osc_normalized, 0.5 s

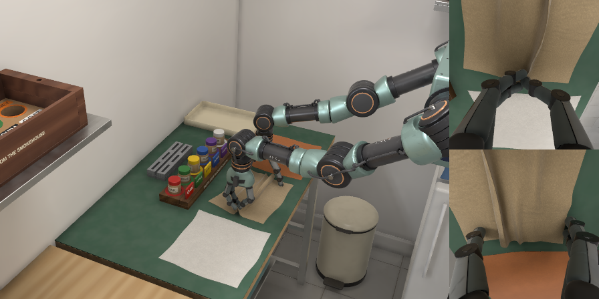R 625 -92 16, 0 0 -100, 100 -3 0, 126, tips 0 -75 146, 12 74 147, -12 74 146. L 615 110 32, 1 0 -100, -100 -1 -1, 0, tips 0 3 142, 12 -3 147, -12 -9 143. Base. Camera 66 1347 1106, 37 -76 -54, -89 -45 2

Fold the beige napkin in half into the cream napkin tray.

[-0.002, 0.001, 0.003, 0.009, -0.028, -0.001, -1.00, 0.000, 0.000, 0.000, 0.000, 0.000, 0.000, 0.000, 0.000, 0.000, 0.000, 0.000, 0.000, 0.000, 0.000, 0.000, 1.00, 0.000, 0.000, 0.000, 0.000, 0.000, 0.000, 0.000, 0.000, 0.000, 0.000, 0.000, 0.000]
